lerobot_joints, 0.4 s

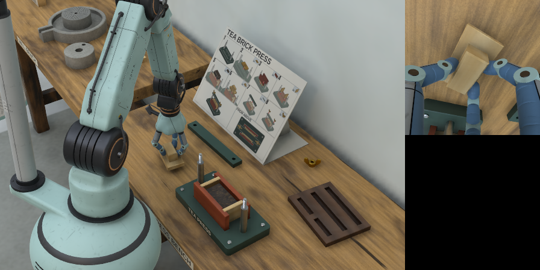R joints -9 34 128 -4 14 49, 367 62 853, 0 0 -100, 81 -58 0, 32, tips 0 -29 147, 18 12 145, -18 12 145. Torso joints 314. Base. Camera -746 -792 2060, 64 43 -63, 55 -84 -1
{"j1.pos": -9.5, "j2.pos": 33.8, "j3.pos": 127.7, "j4.pos": -4.2, "j5.pos": 13.8, "j6.pos": 48.9, "grip.pos": 23, "thumb_x.pos": 0.0, "thumb_y.pos": -28.8, "thumb_z.pos": 146.9, "index_x.pos": 18.5, "index_y.pos": 11.8, "index_z.pos": 145.1, "middle_x.pos": -17.8, "middle_y.pos": 12.1, "middle_z.pos": 145.0, "t1.pos": 313.7, "forward.pos": 0.0, "left.pos": 0.0, "turn_left.pos": 0.0}

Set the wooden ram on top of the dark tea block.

{"j1.pos": -5.9, "j2.pos": 18.5, "j3.pos": 135.0, "j4.pos": -3.7, "j5.pos": 12.8, "j6.pos": 43.6, "grip.pos": 12, "thumb_x.pos": 0.0, "thumb_y.pos": -14.4, "thumb_z.pos": 142.1, "index_x.pos": 15.5, "index_y.pos": 1.9, "index_z.pos": 142.1, "middle_x.pos": -14.8, "middle_y.pos": 2.1, "middle_z.pos": 142.0, "t1.pos": 313.8, "forward.pos": -0.1, "left.pos": 0.0, "turn_left.pos": 0.0}
